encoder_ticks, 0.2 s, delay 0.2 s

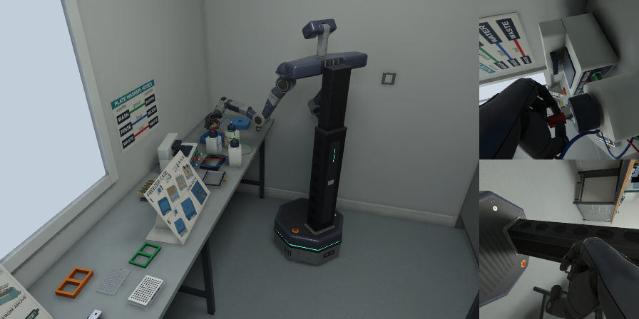R joints -22 28 128 42 -66 -82 104, 150 -173 628, 0 71 -71, -100 -6 -6, 13, tips 17 27 106, 17 67 108, 6 43 74, -10 41 66, -22 39 60. L joints 36 35 -8 62 -64 -98 18, 326 603 986, -83 21 -51, -22 -97 -5, 5, tips 17 -33 106, 18 -60 109, 6 -45 63, -11 -43 56, -22 -42 51. Torso joints 680. Base. Camera -1568 1347 1906, 78 -38 -49, -45 -89 -2
1793,2361,3500,2521,1297,1115,3227,13,17,27,106,17,67,108,6,43,74,-10,41,66,-22,39,60,2460,2450,1960,2751,1320,934,2250,5,17,-33,106,18,-60,109,6,-45,63,-11,-43,56,-22,-42,51,680,0,0,2048

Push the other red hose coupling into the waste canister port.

1793,2361,3501,2522,1297,1115,3226,13,17,27,106,17,68,108,6,44,75,-10,41,66,-21,40,59,2461,2448,1960,2751,1320,934,2250,14,17,-28,106,17,-68,108,6,-44,69,-11,-43,60,-21,-39,54,680,0,0,2048
